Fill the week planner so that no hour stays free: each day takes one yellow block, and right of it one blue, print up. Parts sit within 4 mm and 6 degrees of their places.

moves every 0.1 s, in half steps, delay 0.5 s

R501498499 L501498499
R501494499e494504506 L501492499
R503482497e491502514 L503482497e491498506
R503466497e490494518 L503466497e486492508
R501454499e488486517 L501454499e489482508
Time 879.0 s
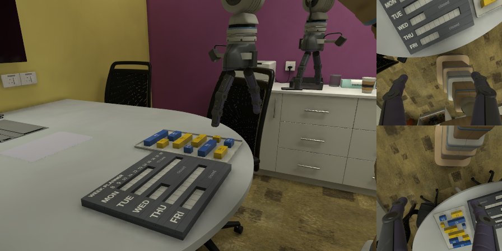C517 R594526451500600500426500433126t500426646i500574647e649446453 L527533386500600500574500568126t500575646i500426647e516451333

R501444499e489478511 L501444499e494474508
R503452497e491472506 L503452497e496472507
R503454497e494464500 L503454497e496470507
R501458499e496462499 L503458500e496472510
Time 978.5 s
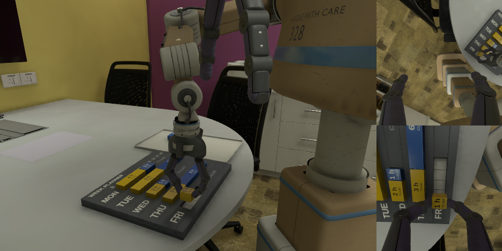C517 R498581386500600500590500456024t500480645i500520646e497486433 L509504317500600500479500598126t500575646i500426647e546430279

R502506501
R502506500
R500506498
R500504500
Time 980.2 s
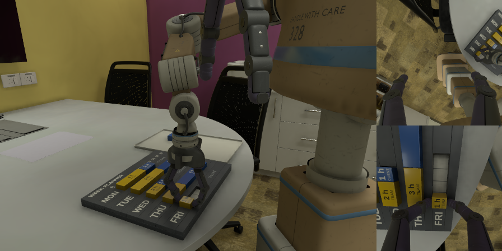C517 R497587386500600500590500456031t500476646i500523646e499489431 L509504317500600500479500598126t500575646i500426647e546430279

R490494603e488484594
R488498612
R490500613
R490500611
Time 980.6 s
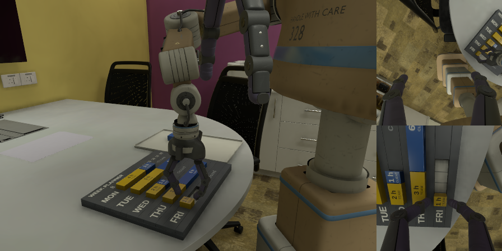C517 R497581391500600500590500456035t500474646i500526646e496485440 L509504317500600500479500598126t500575646i500426647e546430279

R490500611
R490500611
R491500609
R490500611e539482585
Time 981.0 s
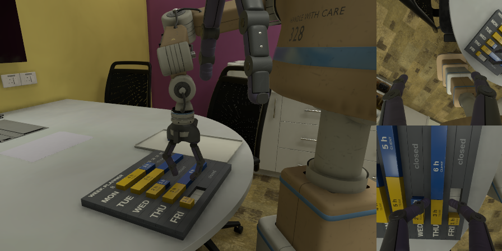C517 R495580413500600500590500456037t500473646i500526646e495483462 L509504317500600500479500598126t500575646i500426647e546430279

R491500607
R489498608
R489498610
R490500611
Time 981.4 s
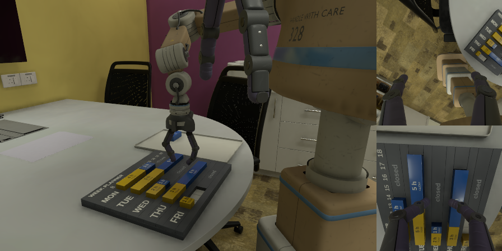C517 R492581438500600500590500456037t500473646i500526646e501481484 L509504317500600500479500598126t500575646i500426647e546430279

R490500611
R491498607
R491498607
R489498608e526492521
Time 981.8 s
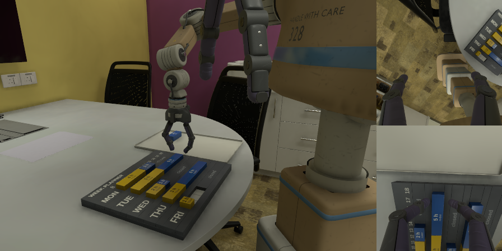C517 R490581458500600500590500456037t500473646i500526646e509478497 L509504318500600500479500598126t500575646i500426647e546430279

R489498610
R488498606
R493498590
R494498569
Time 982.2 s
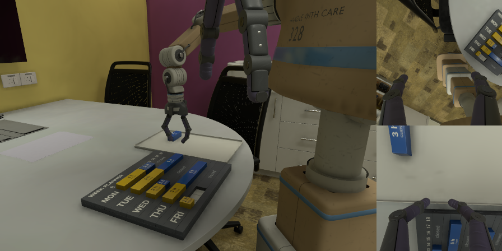C517 R487582486501600500590499456037t500473646i500526646e522476510 L509504318500600500479500598126t500575646i500426647e546430279

R498498550
R499496529
R499496515
R501496506
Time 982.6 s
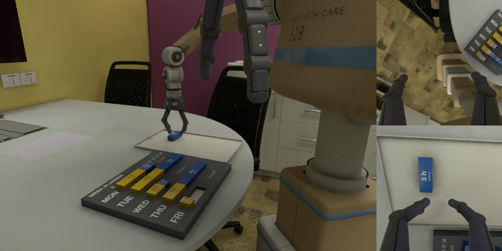C517 R484582510501600500590499456037t500473646i500526646e525476513 L509504318500600500479500598126t500575646i500426647e546430279

hold
hold
hold
hold
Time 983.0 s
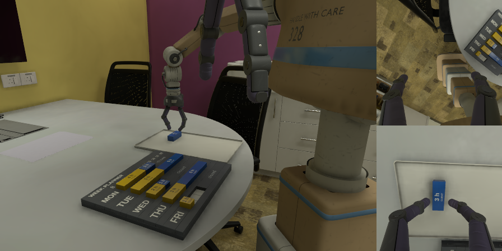C517 R483583519500600500590500456037t500473646i500526646e525477512 L509504318500600500479500598126t500575646i500426647e546430279

hold
R503496495
hold
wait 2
R503508495t500498500i500502500
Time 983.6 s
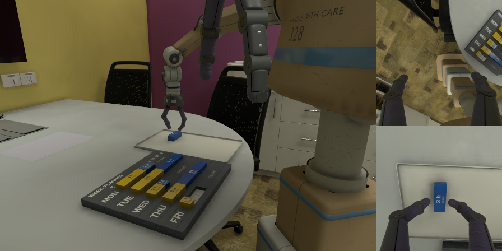C517 R483583520500600500590500456037t500473646i500526646e525477512 L509504318500600500479500598126t500575646i500426647e546430279

R504520491499502502500
R502524491
R503522495
R503516497
R501508498
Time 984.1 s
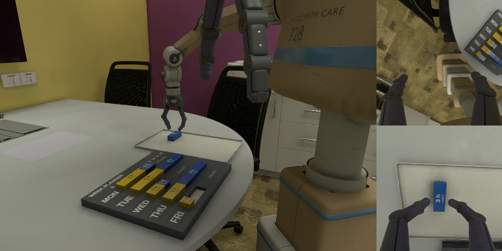C517 R483583520500600500590500456037t500473646i500526646e525477512 L509504318500600500479500598126t500575646i500426647e546430279

hold
hold
hold
Rt500504500i500495500
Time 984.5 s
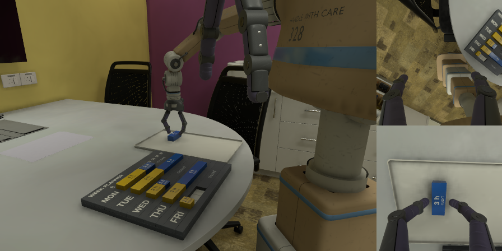C517 R483589518500600500590500456040t500471646i500528646e523480511 L509504318500600500479500598126t500575646i500426647e546430279

hold
Rt500504500
Rt500504500i500495500
Rt500504500i500495500
Rt500504500
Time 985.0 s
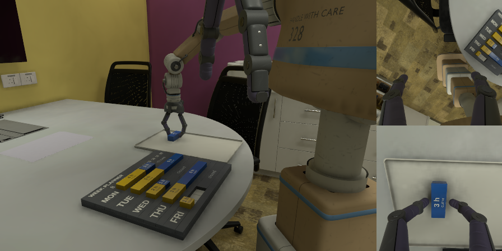C517 R483590518499600500590500456039t500472646i500527646e523480510 L509504318500600500479500598126t500575646i500426647e546430279

Rt500500501i500499500
Rt500506498i500490496
Rt500513495i500480492
Rt500517493i500475489
